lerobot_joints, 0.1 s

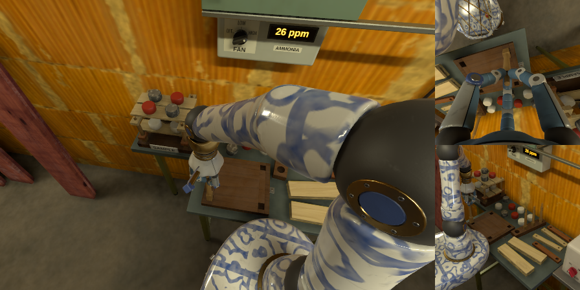R joints -45 8 10 124 -1 48 4, 258 284 990, -1 0 -100, 62 79 -1, 4, tips 0 -11 146, 8 5 146, -8 5 146. Torso joints 542. Base. Head 18 55. Camera 9 173 1556, 55 17 -82, 30 -95 0
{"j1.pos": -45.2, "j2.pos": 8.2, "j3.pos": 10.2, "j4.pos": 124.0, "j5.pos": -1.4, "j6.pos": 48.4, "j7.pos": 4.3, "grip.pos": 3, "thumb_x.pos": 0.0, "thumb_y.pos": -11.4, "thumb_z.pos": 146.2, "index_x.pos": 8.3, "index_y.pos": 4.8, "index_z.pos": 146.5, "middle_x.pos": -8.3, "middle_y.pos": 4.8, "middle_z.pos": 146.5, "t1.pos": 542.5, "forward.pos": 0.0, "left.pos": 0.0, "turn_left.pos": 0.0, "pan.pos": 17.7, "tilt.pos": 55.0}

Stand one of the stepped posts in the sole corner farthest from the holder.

{"j1.pos": -45.2, "j2.pos": 8.0, "j3.pos": 10.1, "j4.pos": 124.5, "j5.pos": -1.5, "j6.pos": 47.5, "j7.pos": 4.3, "grip.pos": 0, "thumb_x.pos": 0.0, "thumb_y.pos": -3.2, "thumb_z.pos": 142.0, "index_x.pos": -3.0, "index_y.pos": -1.9, "index_z.pos": 140.1, "middle_x.pos": 3.0, "middle_y.pos": -1.9, "middle_z.pos": 140.1, "t1.pos": 542.5, "forward.pos": 0.1, "left.pos": 0.0, "turn_left.pos": 0.0, "pan.pos": 17.6, "tilt.pos": 55.0}
